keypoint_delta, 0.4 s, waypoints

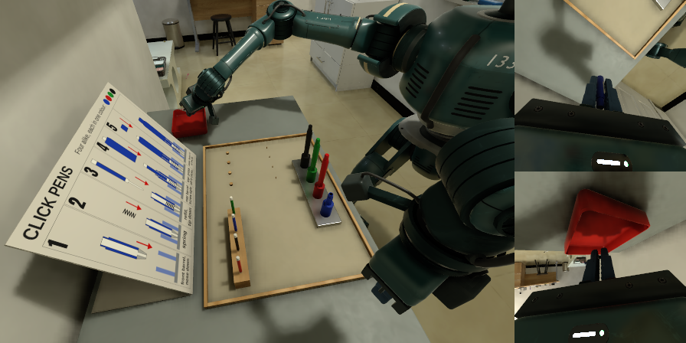R -248 438 728, -53 71 46, -66 0 -75, 5. L 158 328 105, 0 100 0, 85 0 52, 13. Base. Camera 503, -2 72 70, 100 3 0

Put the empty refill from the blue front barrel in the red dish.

R498502502497500497503500503 L500501500497499498505499503
